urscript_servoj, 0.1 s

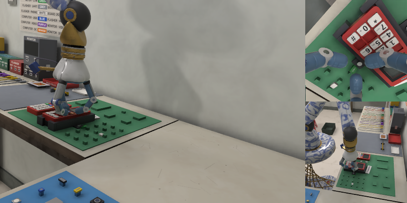R joints -19 34 -59 122 40 47 -78, 388 -187 896, -1 0 -100, 97 22 -1, 26, tips 0 -21 133, 18 11 132, -19 11 133. Torso joints 518. Base. Camera -83 -678 1122, 86 45 -24, 49 -86 13
servoj([-0.3266, 0.5918, -1.0263, 2.1236, 0.7010, 0.8257, -1.3642])
rq_move(208)
set_thumb([0.000, -0.021, 0.133])
set_index([0.018, 0.011, 0.132])
set_middle([-0.019, 0.011, 0.133])
set_torso([0.518])
set_base([0.000, 0.000, 0.0000])

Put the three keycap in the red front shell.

servoj([-0.1813, 0.5981, -0.9348, 2.0558, 0.6530, 0.8155, -1.6546])
rq_move(207)
set_middle([-0.018, 0.010, 0.133])
set_base([0.000, 0.000, 0.0002])
